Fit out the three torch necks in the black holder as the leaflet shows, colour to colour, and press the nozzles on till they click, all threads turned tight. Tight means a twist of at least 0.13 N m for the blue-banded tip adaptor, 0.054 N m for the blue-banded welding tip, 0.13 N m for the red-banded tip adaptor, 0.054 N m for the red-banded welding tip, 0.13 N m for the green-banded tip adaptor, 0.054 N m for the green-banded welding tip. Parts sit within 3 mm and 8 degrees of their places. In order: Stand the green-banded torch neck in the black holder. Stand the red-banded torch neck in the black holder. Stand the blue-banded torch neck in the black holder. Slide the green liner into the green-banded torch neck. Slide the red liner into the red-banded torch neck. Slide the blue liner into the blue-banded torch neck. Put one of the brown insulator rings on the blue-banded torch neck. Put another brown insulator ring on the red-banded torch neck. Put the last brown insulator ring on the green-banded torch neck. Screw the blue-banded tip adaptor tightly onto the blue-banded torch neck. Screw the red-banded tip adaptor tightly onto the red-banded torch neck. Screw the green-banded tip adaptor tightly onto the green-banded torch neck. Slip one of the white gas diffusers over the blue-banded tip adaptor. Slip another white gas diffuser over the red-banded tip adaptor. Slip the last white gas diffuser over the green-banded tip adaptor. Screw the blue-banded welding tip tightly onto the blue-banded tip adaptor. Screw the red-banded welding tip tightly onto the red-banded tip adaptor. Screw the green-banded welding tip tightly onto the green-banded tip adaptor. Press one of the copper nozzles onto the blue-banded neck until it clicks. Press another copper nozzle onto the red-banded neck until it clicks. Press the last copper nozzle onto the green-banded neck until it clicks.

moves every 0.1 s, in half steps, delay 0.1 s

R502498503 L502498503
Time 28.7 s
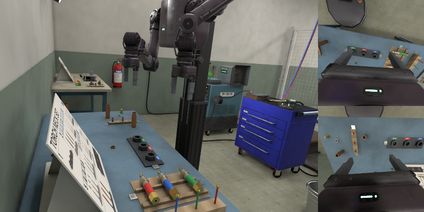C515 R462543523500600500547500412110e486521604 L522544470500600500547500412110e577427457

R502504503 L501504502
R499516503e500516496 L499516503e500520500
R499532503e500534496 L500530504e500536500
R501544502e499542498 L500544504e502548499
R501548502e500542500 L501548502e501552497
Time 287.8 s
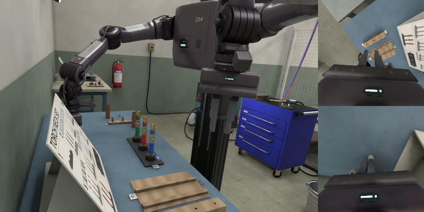C515 R411599462499600501564501423018e438488516 L529539358500600500403500523020e599458380

R602448511501462497500
R611444489502458499500
R615442477502456499500e500466481
R615442472502456499500e504468469
R611442470500456500500e508470460
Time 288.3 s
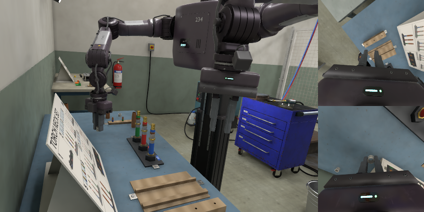C515 R440584461500600501588501453018e434477525 L530539358500600500403500523020e599458380

R610440468499456498500e512470448
R611440470501456497500
R611440470502458499500
R610444468500458500500
R607448468500458500500e537464427
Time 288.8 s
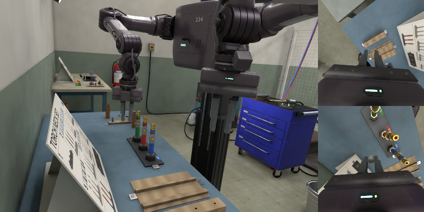C515 R471567451500600500600500493018e437469512 L530539358500600500403500523020e599458380

R601454472500462500500e546450426
R585472477500468500500e545466436
R568490483499476498500e533490455
R540506491499484498500
R513516499500488500500
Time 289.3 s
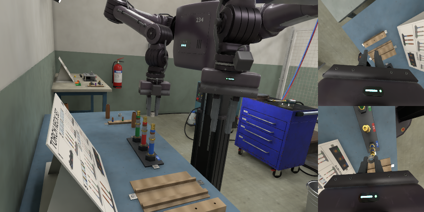C515 R494560444500600500597500523018e448461494 L530539358500600500403500523020e599458380

R503512501
R501504502
hold
hold
hold
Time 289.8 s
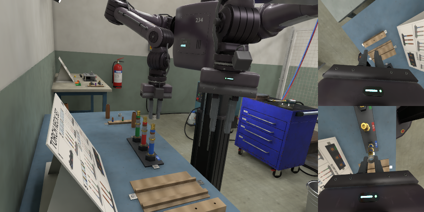C515 R495562444499600500596500527018e449462492 L530539358500600500403500523020e599458380

hold
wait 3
R499500503
R497500502
hold
hold
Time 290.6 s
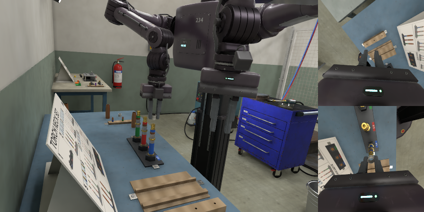C515 R494562443499600500596501527018e449462492 L530539358500600500403500523020e599458380

R502498503
hold
hold
hold
hold
R501514502
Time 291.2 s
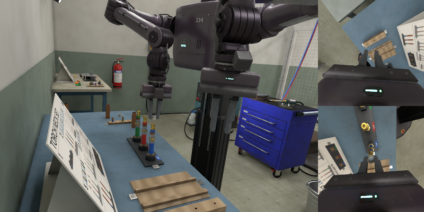C515 R495562443499600500596501527018e449462492 L530539358500600500403500523020e599458380

R501528502502500499500
R501528502
R501520502
hold
hold
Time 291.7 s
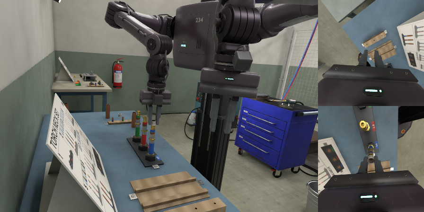C515 R495568443500600501596500527018e450466491 L530539358500600500403500523020e599458380

R500498504
hold
R499502503
R499514503
R501524502500500500512
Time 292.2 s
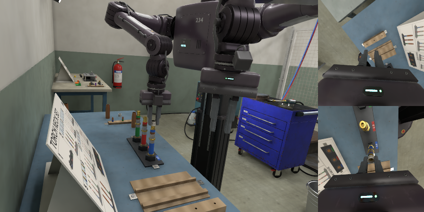C515 R495569443500600501596500527018e450466491 L530539358500600500403500523020e599458380

R501518502
hold
hold
hold
hold
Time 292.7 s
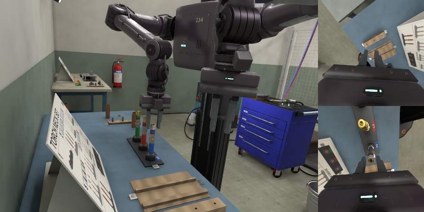C515 R495572443500600501596500527030e450468490 L530539358500600500403500523020e599458380

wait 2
R500476504500500500505
R498452504
R484444505497510499500e485464521
R466448510497520499500
R432468517497526499500
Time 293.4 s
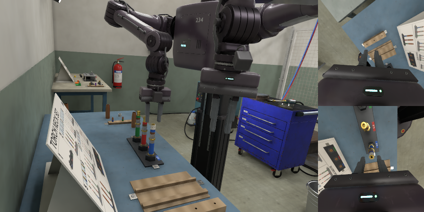C515 R493564443500600501597500524035e449463493 L530539358500600500403500523020e599458380

R404492521494532499500
R388512526494536499500
R384524526496538500500
R386528525496538500500e473514562
R386530525494538502500e480512555
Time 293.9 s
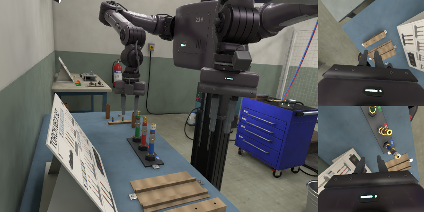C515 R464564449500600496599500489035e436464516 L529539358500600500403500523020e599458380

R386532525494538502500
R384532526495538503500
R382532527495538503500
R384532526495538503500
R383532524495538503500e497518514
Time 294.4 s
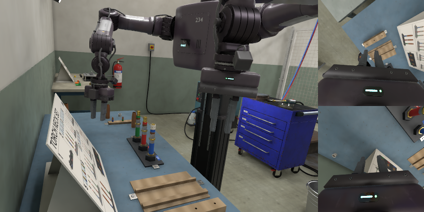C515 R435572455497600492590500457035e433468527 L530539358500600500403500523020e599458380

R384532526495538503500
R386532525495538503500
R387534527496538505500
R392534524496536505500
R404538521496534505500
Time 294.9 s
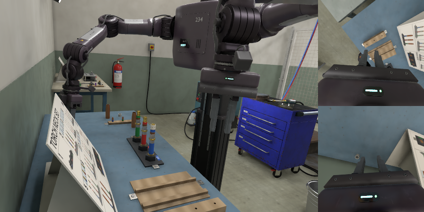C515 R402582462491599491569500427035e433475529 L530539358500600500403500523020e599458380

R425540517496528505500
R448538512498522504500
R472532508499514503500
R492524505499508503500
R499512503
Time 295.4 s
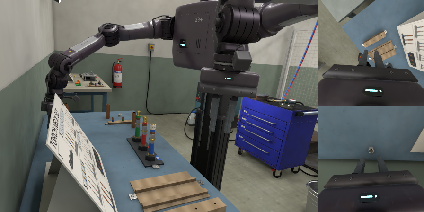C515 R383592466486599492549500413035e436485522 L529539358500600500403500523020e599458380

R503502501498502501500
hold
R502498503
hold
hold
hold
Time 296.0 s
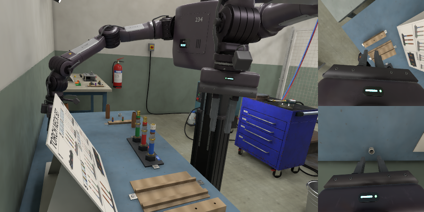C515 R383594466485599491547500412035e436487522 L530539358500600500403500523020e599458380

hold
hold
R504498502
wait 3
R503516501
R504536500501500502500
R506544501
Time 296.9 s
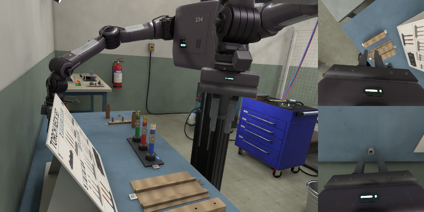C515 R384597466485598491547500412035e437488521 L530539358500600500403500523020e599458380

R504538502
R504530502500500500500
R504520502500500500465
R502508503
hold
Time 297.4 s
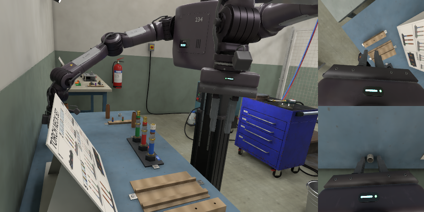C515 R384606466485599492547500412035e441495515 L530539358500600500403500523020e599458380

R502498503
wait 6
R503500505
hold
hold
R513480506500496500500e486476511
R529458505500492500500e471456537
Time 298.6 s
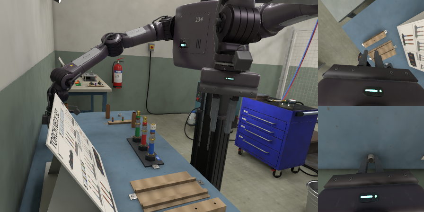C515 R384606466484598492547500412019e441496514 L530539358500600500403500523020e599458380

R555446505500484500500e470456561
R580444504499478498500
R598442502499474498500
R613444499502470499500
R619446498502468499500
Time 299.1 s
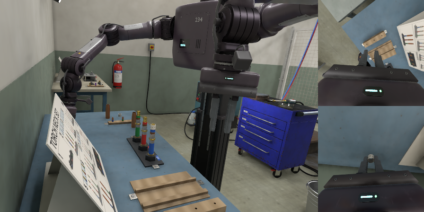C515 R401592466486598489561500421019e434483532 L530539358500600500403500523020e599458380

R622446498501468497500e496470527
R621446501501468497500e497468514
R621446501500470500500e498470504
R621448501500470500500
R621448501502468499500
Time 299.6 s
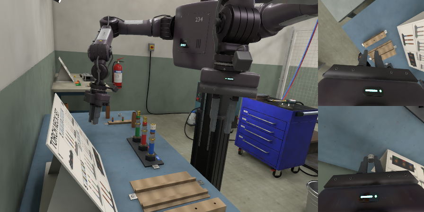C515 R434577465489598486582500443019e432474540 L530539358500600500403500523020e599458380

R620448499502468499500
R620446499502470499500
R619450501500470500500e505474447
R614456501499470498500e508468438
R601472502501476497500e511476439
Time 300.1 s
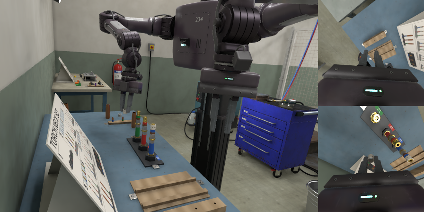C515 R467563464494598483595501469019e433468532 L530539358500600500403500523020e599458380

R581488501502480499500
R552504503500484500500
R524516504500490500500
R508516505
R502506503
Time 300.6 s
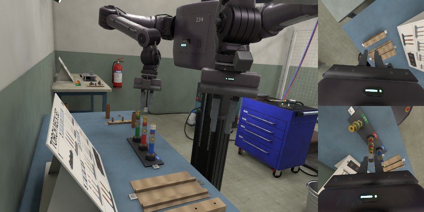C515 R486561464497599484599501487019e435467519 L530539358500600500403500523020e599458380

hold
hold
hold
hold
R499500503
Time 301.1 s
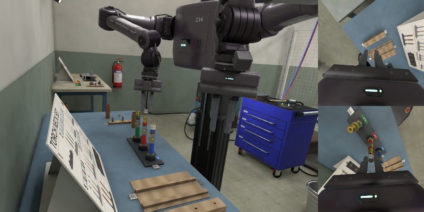C515 R486562464497599483599501487019e435467519 L530539358500600500403500523020e599458380

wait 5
R498498501
hold
R499500503
hold
hold
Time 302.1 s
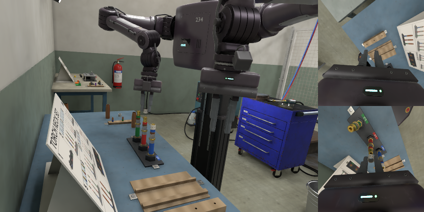C515 R486562463497599483599501487019e435467519 L530539358500600500403500523020e599458380

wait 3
R499514503
R500526504499500498500
R502526503
R499520503
hold
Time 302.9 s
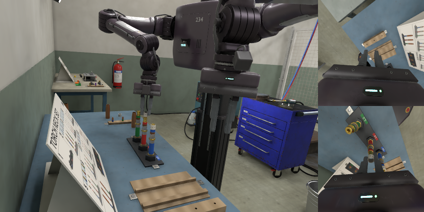C515 R486566464498599483599500487019e435470519 L530539358500600500403500523020e599458380

R501502502
hold
hold
R500512504
R500526504500500500511
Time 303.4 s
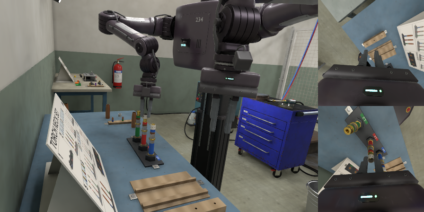C515 R486568463498599483599500487019e435471519 L530539358500600500403500523020e599458380

R499520503
hold
hold
hold
hold
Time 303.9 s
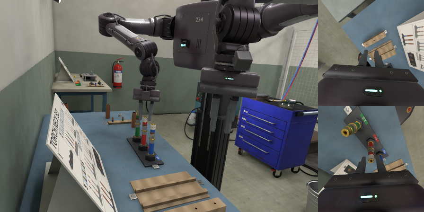C515 R486572464498599483599500487030e435474519 L530539358500600500403500523020e599458380

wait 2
R501478502
R501458502e498472501
R500450504e498466501
R502450503e499470503
R499462503e501476502
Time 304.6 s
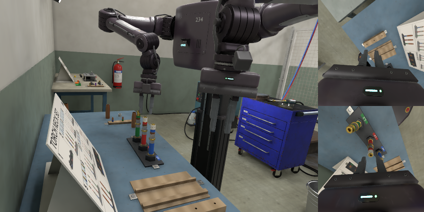C515 R486563464498599483599500487030e435469520 L530539358500600500403500523020e599458380

R499476503
R499488503
hold
hold
B499500500
B492502500
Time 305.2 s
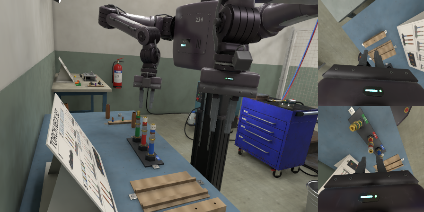C515 R486558463498599483599500487030e435465520 L530539358500600500403500523020e599458380

B479505499
B465509499
B455511499
R511494507 B447513498
B445514498
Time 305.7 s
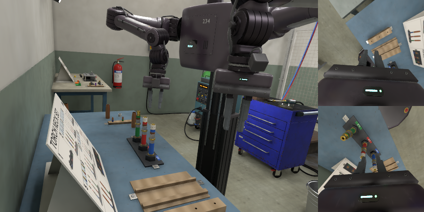C515 R498558470498599483599500487030e448465526 L542539364500600500403500523020e612458386

B447513498
B454511498
B464509498
B477506499
B491502500
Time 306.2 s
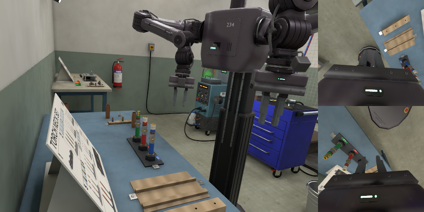C515 R524558482497599483599500486030e473465539 L567539376499600500403499524020e635458397

hold
hold
hold
hold
hold
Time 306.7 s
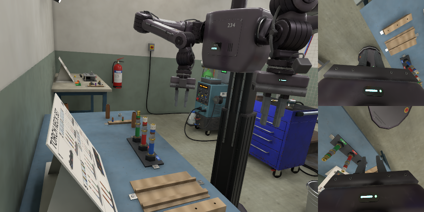C515 R525559482498599483599499486030e475465540 L567539376500600500403500524020e637458398

hold
hold
hold
R479506523500508500506
R462512548502516499500
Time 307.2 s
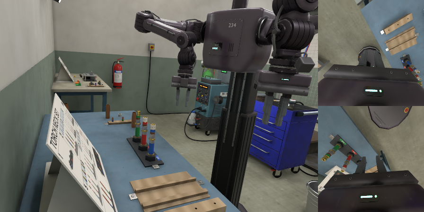C515 R526558482498599483599500486030e475465540 L568539377500600500403500524020e638458398

R440518574503524498500
R423524591504530500500e492510621
R417528600504534500500e504510633
R414528600504536500500e516512634
R414528600504536500500e531510632
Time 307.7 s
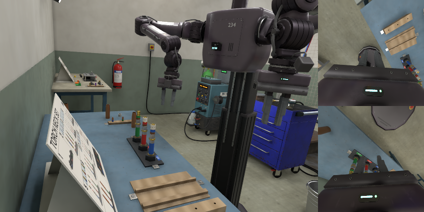C515 R508564502495599487593500462036e474467568 L568539377500600500403500524020e638458398

R414528600503534498500e542508625
R416528598503534498500
R414528600503536498500
R415530601505536497500
R416528598505534497500
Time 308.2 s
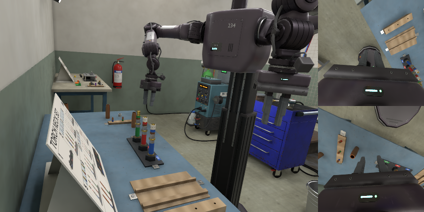C515 R484572530494600492575499434036e487471602 L568539377500600500403500524020e638458398

R415528597503534498500
R416528598503536498500
R416528598502536496500
R417528597502534496500
R420530594503534498500
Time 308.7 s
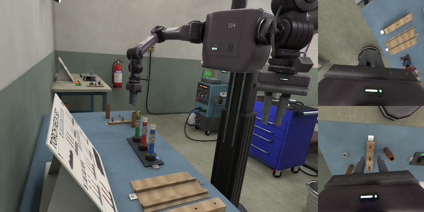C515 R461580557497600497548499412036e497473614 L568539377500600500403500524020e638458398

R426534585503532498500
R440538569502528496500
R457538551501522497500
R476534529500514500500
R493526511501510502500
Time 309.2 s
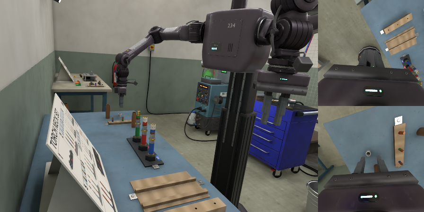C515 R442591579500600500522499402036e493474609 L568539377500600500403500524020e638458398

R501512502
R503502501
hold
hold
hold
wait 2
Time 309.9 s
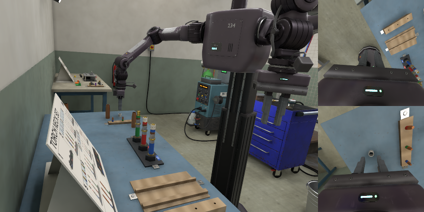C515 R441595580500600500518500402036e491475607 L568539377500600500403500524020e638458398

R503496498
hold
R502498499
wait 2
R503518501
R503536501
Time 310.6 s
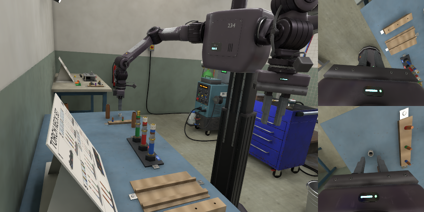C515 R441595580499600500518500402036e491475607 L568539377500600500403500524020e638458398

R504542502501500497500
R503540501
R503532501
R503520501499500503464
R501508502
